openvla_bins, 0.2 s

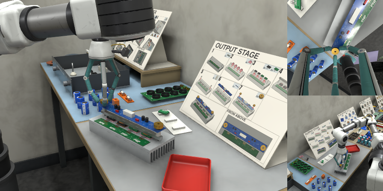R -134 15 961, 0 93 37, -74 24 -63, 31, tips 0 -22 199, 19 12 200, -19 11 200. Base. Camera 1246, 0 -93 -36

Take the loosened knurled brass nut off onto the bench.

128 128 128 128 213 161 46 128 128 128 128 128 128 128 128 128 128 128 128
